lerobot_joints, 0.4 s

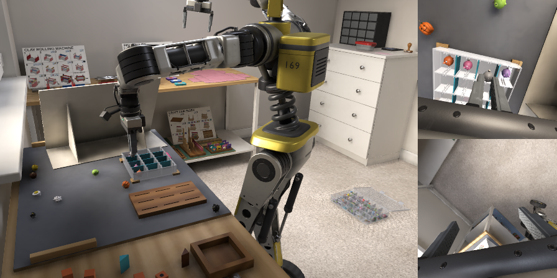R joints 125 29 -125 46 -59 92 74, 586 -317 422, 15 0 -99, -88 -45 -13, 110. L joints 83 73 -109 111 79 -68 99, 367 346 78, -1 0 -100, 86 -51 -1, 13. Torso joints 466. Base. Camera -460 1099 551, 52 -77 -37, -82 -57 1
{"right_j1.pos": 125.5, "right_j2.pos": 28.8, "right_j3.pos": -125.5, "right_j4.pos": 45.9, "right_j5.pos": -58.6, "right_j6.pos": 91.9, "right_j7.pos": 73.6, "right_grip.pos": 100, "left_j1.pos": 83.5, "left_j2.pos": 73.1, "left_j3.pos": -108.9, "left_j4.pos": 110.6, "left_j5.pos": 78.9, "left_j6.pos": -67.6, "left_j7.pos": 99.2, "left_grip.pos": 12, "t1.pos": 466.2, "forward.pos": 0.0, "left.pos": 0.0, "turn_left.pos": 0.0}

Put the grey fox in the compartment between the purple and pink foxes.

{"right_j1.pos": 125.4, "right_j2.pos": 28.8, "right_j3.pos": -125.4, "right_j4.pos": 45.9, "right_j5.pos": -58.6, "right_j6.pos": 91.9, "right_j7.pos": 73.6, "right_grip.pos": 100, "left_j1.pos": 80.6, "left_j2.pos": 72.3, "left_j3.pos": -109.6, "left_j4.pos": 109.3, "left_j5.pos": 76.7, "left_j6.pos": -63.9, "left_j7.pos": 100.2, "left_grip.pos": 9, "t1.pos": 466.2, "forward.pos": 0.0, "left.pos": 0.0, "turn_left.pos": 0.0}
